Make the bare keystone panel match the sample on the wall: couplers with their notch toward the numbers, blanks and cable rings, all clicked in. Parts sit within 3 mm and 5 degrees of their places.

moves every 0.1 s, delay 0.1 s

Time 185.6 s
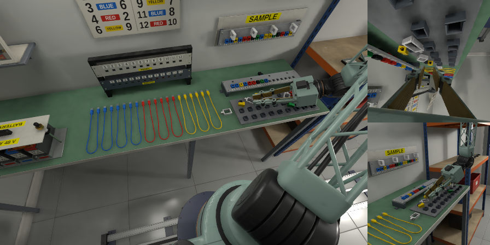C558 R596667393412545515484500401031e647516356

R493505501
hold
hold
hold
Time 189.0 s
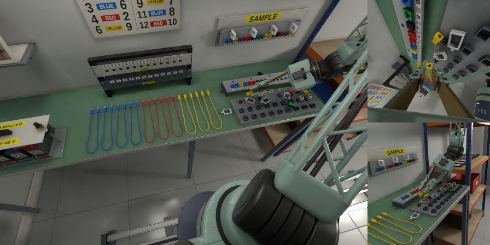C558 R593659402419558508526548416021e631503358

R509498508514488494500
R509498508514488495500
R510499508514488495500
R509499508513487495500
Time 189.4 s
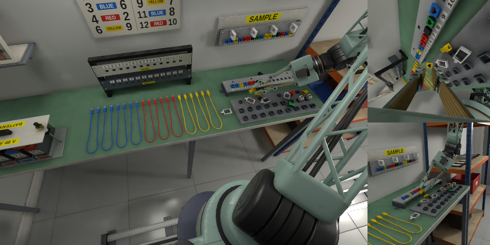C558 R598658406422563505545561435021e629501357

R509499508513487495500
R508499508513487495500
R508498508513487495500
R509498508512486495500
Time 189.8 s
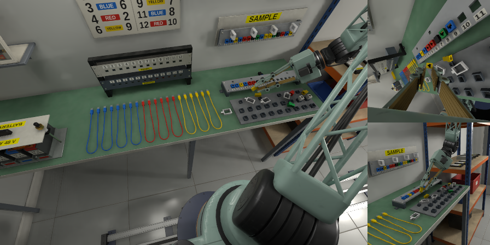C558 R601658409426567503560569458021e627500358

R509498508512486495500
R509498508512486496500
R508498507512486496500
R508499507512486496500
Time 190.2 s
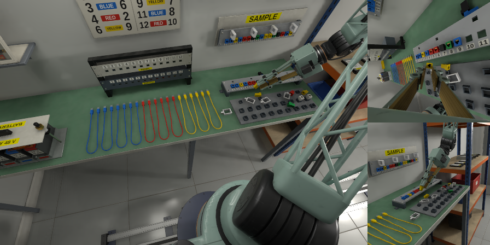C558 R605657413430571500570570485021e625499359

R508498508512486496500
R509498508512486496500
R508499507512485496500
R508499507511485496500
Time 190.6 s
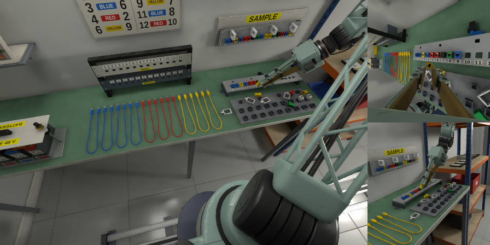C558 R609656416434575499574566514021e624499359

R509498508511485495500
R509498508511485496500
R509498508511485496500
R509499508510485496500
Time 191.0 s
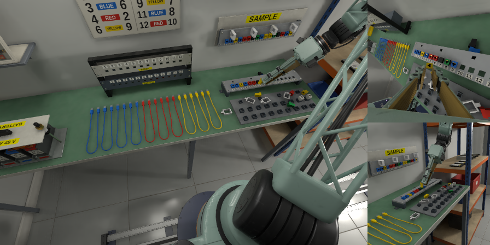C558 R613655419438579497571557541021e622498360

R509499507510484496500
R509499508511484496500
R509498508510484497500
R509498508510484496500
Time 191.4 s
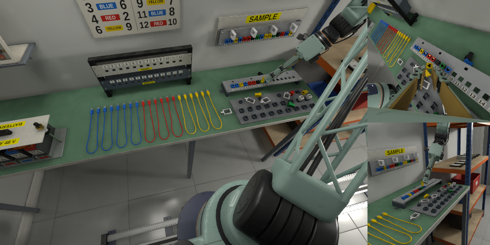C558 R617655423443582495561545565021e620498361

R509498509510484496500
R509498509509484496500
R510499508509484496500
R511499509509484497500
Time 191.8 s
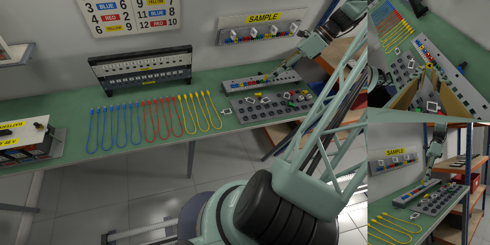C558 R621654426449586494544532584021e619497362

R511498509509483497500
R511499510509483497500
R511499510509483496500
R512501511508483496500
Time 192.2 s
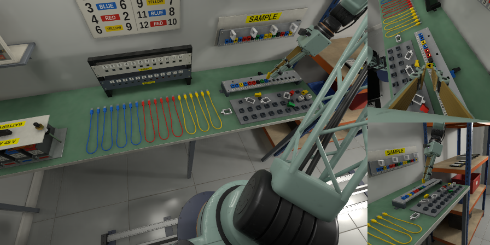C558 R625653430454588493521518596021e618498363

R512503512508483496500
R513507512508483497500
R512509510507484497500
R508507506504490498500
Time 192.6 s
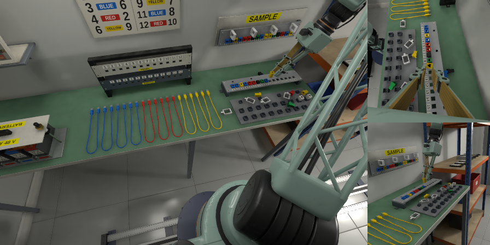C558 R631655435460591493496506600021e618501365

hold
hold
R500499500
hold
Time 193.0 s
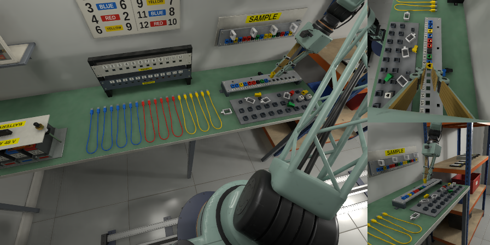C558 R633656437462592492487503599021e618502367

hold
R502509501501495500500
R503517502502490500500
R502515503502493500500
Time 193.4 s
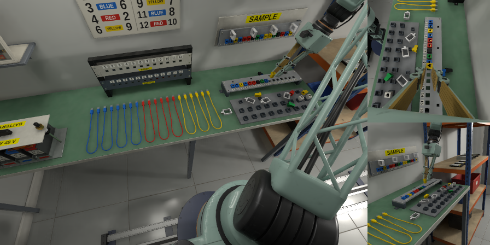C558 R633657437462592492484502599021e618503368

R500505501501498499500
hold
hold
R500502499
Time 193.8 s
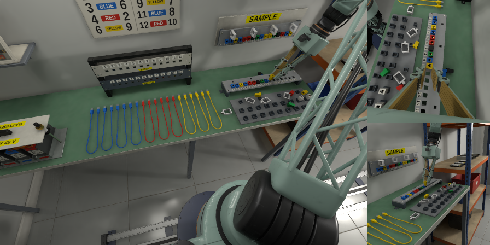C558 R633661438463593491478501598021e618506369

R500504499500499501500
R500505499
R500506499
R500508500
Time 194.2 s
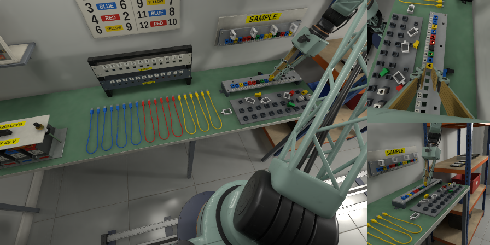C558 R633663437463592491477500597021e619506369

R500510500
R500507500
hold
R500500500
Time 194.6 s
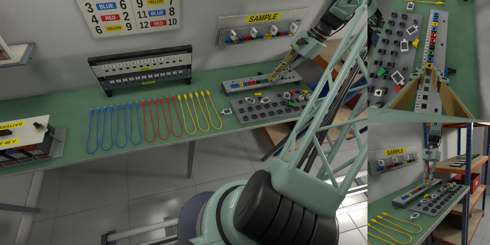C558 R633666437462592491477500597021e620508370

hold
R500500500500500500510
hold
hold
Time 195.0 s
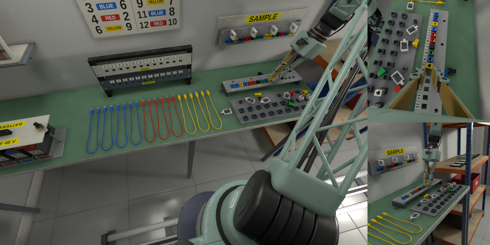C558 R633666437463592491477500597021e620508370

hold
R501499500
R506493499501500499500
R512487497501499497500
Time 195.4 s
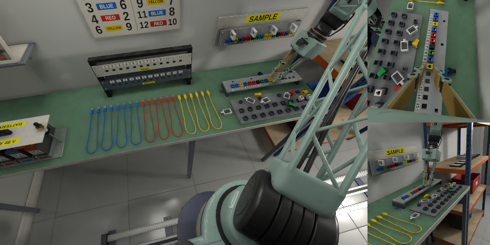C558 R633666437463592491477500597031e620508370

R522486491502497493500
R530492486503495490500
R534496482505494487500
R534498482505493485500
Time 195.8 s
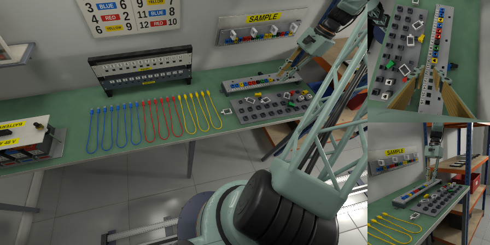C558 R642661434471595493473499596031e620502365

R533498482505493483500
R533500482505493483500
R534500481505493483500
R535501481504493483500
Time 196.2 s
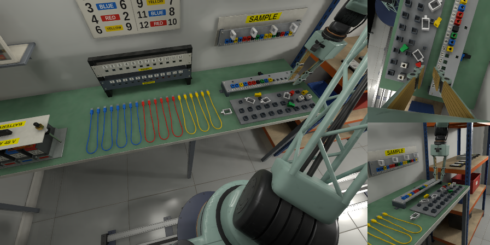C558 R657661426492600500464497593031e618492357

R533502483504494485500
R530505485503495487500
R522511490502497491500
R512514495501499494500
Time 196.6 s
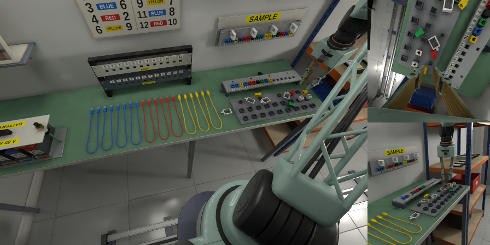C558 R671662419511599507455499589031e618487352

R505510499
R501503500
hold
hold
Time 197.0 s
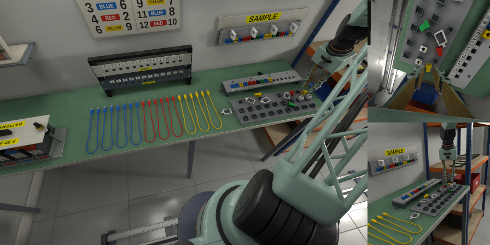C558 R675666418516598509454500589031e619489352

R501506500499499500500
R502512501
R503516501
R503515501
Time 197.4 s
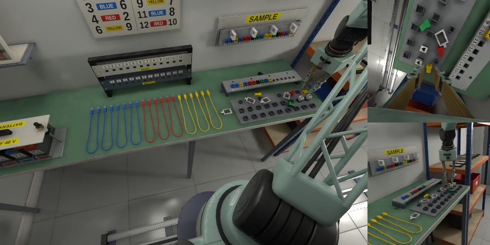C558 R675668418516598508453501588031e620491354

R503512501
R502510501
R501506500
hold
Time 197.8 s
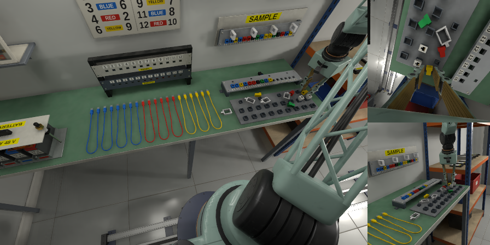C558 R676674418516598508454501589031e622495356

R500501500
hold
R500500500500500500482
hold
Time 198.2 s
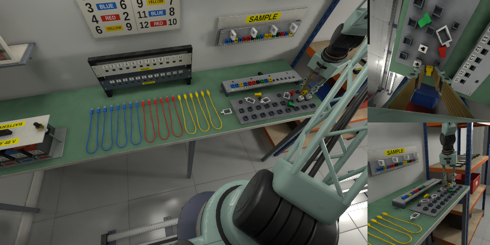C558 R676675418516598508453501589031e623495356

hold
hold
hold
hold
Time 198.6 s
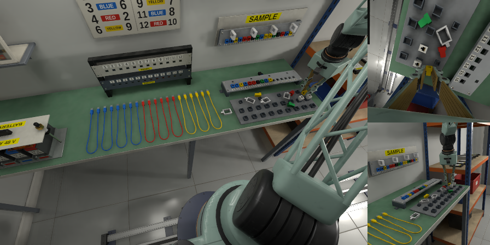C558 R676674418516598508453501589021e623495356

R500494501
R500484501
R493477506500501500500
R481478517500503500500
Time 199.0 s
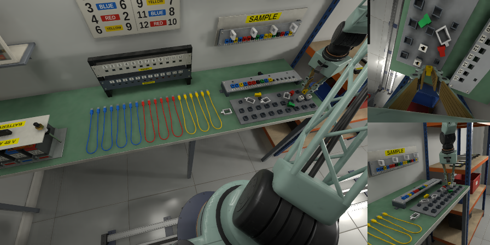C558 R676671418516598508454501589021e622493355

R471483529499506500500
R464488534499509500500
R462492537500510500500
R461493537500510500500
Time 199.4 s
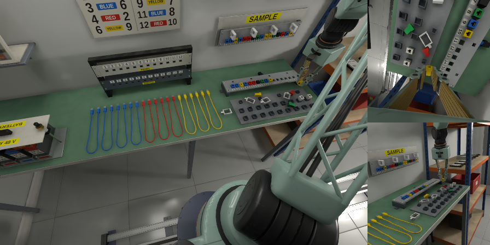C558 R665663429517598506461501592021e611490359

R463494535500508501500
R467496531501507501500
R474501525502505501500
R482508517502503501500
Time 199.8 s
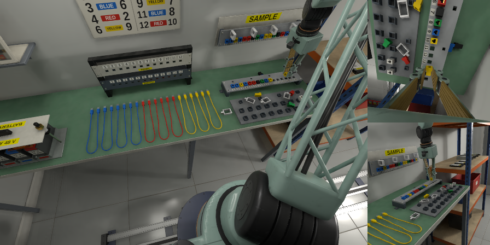C558 R649661444518598503474502597021e600492367

R490511509501502501500
hold
hold
hold
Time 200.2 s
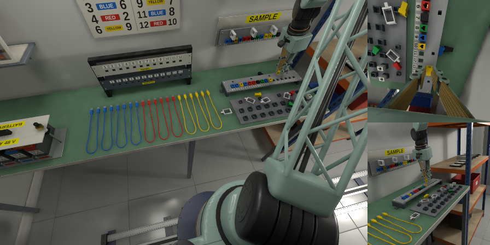C558 R644664449518598503478501597021e597495371

hold
R500504501
R500507502
R500507501
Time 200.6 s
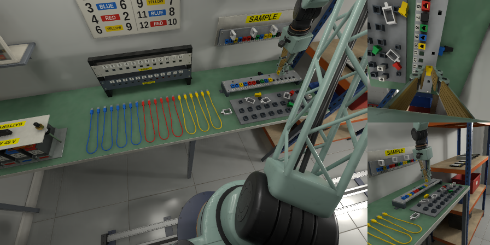C558 R644664449517598504477500597021e598495371

R500504500
hold
hold
hold
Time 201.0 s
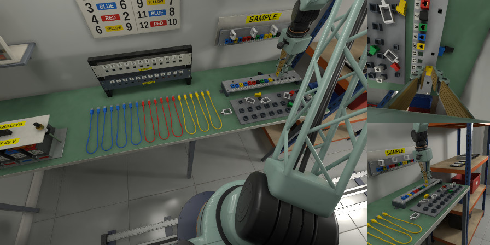C558 R644666449518598504477500597021e598496372

hold
R500501500500500501510
hold
R500500500500500500500
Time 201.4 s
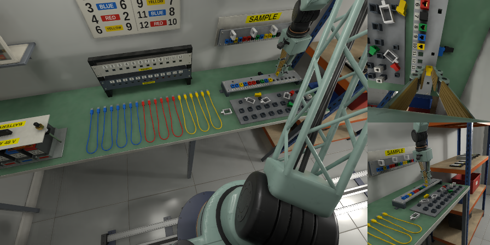C558 R644666449517599504477500597021e598497372

hold
hold
hold
R500499500
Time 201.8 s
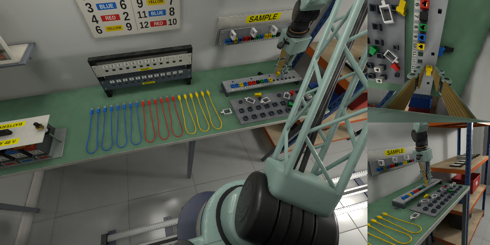C558 R644666449517598504477500597031e598497372

R499492500
R497485499
R491479498501500497500
R486478497502500494500
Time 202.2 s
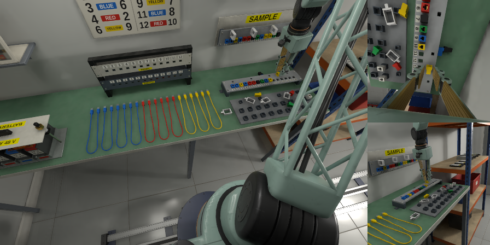C558 R643662449518598504477500597031e597495370

R480481496502500492500
R480487495501500492500
R487501498500501495500
R497510500500501498500
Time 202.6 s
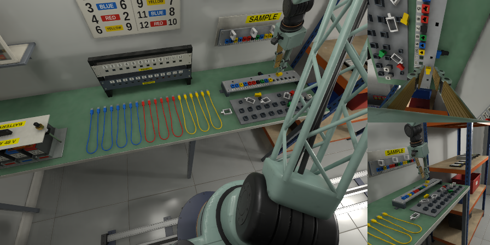C558 R635655447528596508477499597031e588486366

R502511500499500499500
hold
R500499500
hold
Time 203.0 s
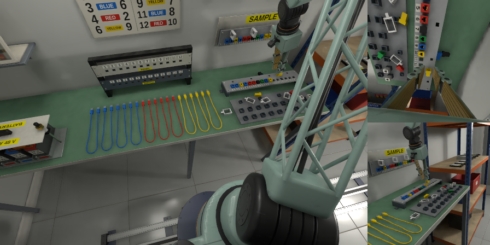C558 R635658447529595507478500597031e586488368

hold
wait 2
R500499500
hold
hold
